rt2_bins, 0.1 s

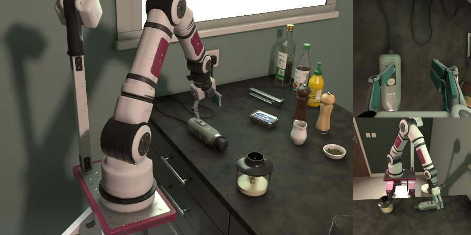R 687 346 97, 31 24 -92, 93 13 35, 87. Camera -155 -1077 960, 39 78 -48, 90 -44 2

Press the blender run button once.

0 127 128 126 128 128 128 71
